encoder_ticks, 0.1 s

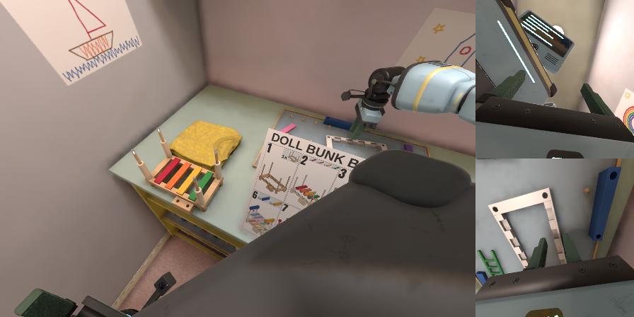R joints 99 81 -94 65 -84 73 -63, 404 -688 63, 0 1 -100, 72 -69 -1, 31. L joints 0 6 -28 126 164 -72 26, 225 92 306, 0 -20 98, 77 63 13, 110. Torso joints 443. Base. Head -30 50. Camera 160 -39 551, 56 -32 -77, -50 -87 0
3170,2971,981,2789,1091,2884,1333,31,2054,2115,1734,3476,3913,1230,2348,110,443,0,0,2048,1706,2616

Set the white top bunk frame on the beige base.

3168,2968,982,2778,1090,2883,1325,31,2054,2115,1734,3476,3913,1229,2348,110,443,0,0,2048,1706,2616
